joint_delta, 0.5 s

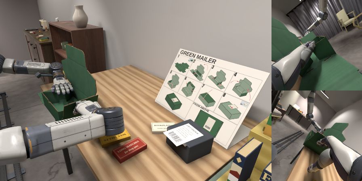R joints 8 49 -11 78 120 -90 -99, 417 -318 872, 0 55 -84, -1 84 55, 91, tips 15 -8 124, 20 97 127, 4 99 125, -12 101 121, -28 100 105. L joints 26 24 -42 74 106 -72 -88, 445 28 808, -17 -51 -84, 11 84 -53, 27, tips 48 -106 75, 27 -144 97, 4 -153 101, -17 -145 97, -40 -124 84. Torso joints 754. Base. Camera 209 -900 1293, 56 70 -44, 78 -63 0

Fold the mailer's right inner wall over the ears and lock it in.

R498470513495568482502491t500507500i501502499m500496500r500493500l500495503 L501496498484500496498502t503501501i500500500m500500500r499501501l500501502 B500500500
